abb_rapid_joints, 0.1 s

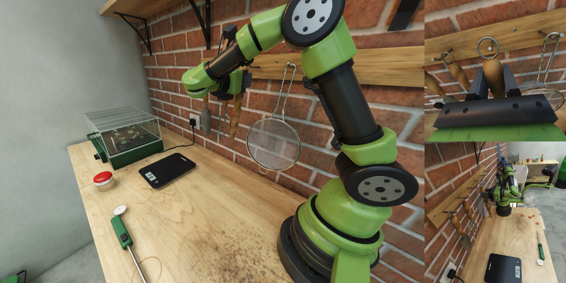R joints -17 29 93 -128 131 -104, 315 -80 1272, 0 -100 -1, -100 0 -1, 30. Camera 63 314 1305, 61 -64 -47, -73 -69 0
MoveAbsJ [-17.4,28.7,93.5,-128.0,131.4,-104.1], vmax, fine, tool0;
g_MoveTo 30.4;

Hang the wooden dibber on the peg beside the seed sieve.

MoveAbsJ [-11.9,29.1,98.9,-128.6,125.5,-95.6], vmax, fine, tool0;
g_MoveTo 0.3;
